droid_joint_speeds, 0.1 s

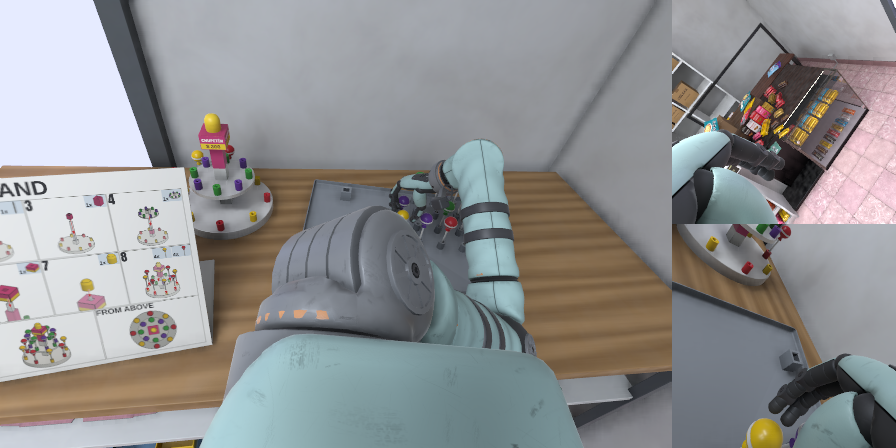R joints -40 12 95 108 104 -107 3, -97 -629 100, 0 0 -100, 71 -70 1, 34, tips 12 16 104, 20 62 106, 6 63 105. L joints 106 93 -55 112 135 -113 84, 414 293 456, 1 0 -100, -100 0 -1, 81, tips 13 10 103, 18 -89 104, 3 -90 105. Torso joints 281. Base. Head -85 44. Camera 41 -82 564, 1 -72 -69, -99 -9 8

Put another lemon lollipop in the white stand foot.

[0.03, -0.04, -0.01, 0.00, -0.04, 0.03, -0.05, 0.72, 0.000, 0.015, 0.000, 0.000, -0.010, 0.000, 0.000, -0.013, 0.000, 0.00, 0.00, 0.00, 0.00, 0.00, 0.00, 0.00, 0.00, 0.000, 0.000, 0.000, 0.000, 0.000, 0.000, 0.000, 0.000, 0.000, 0.000, 0.000, 0.000, 0.00, 0.00, 0.00]
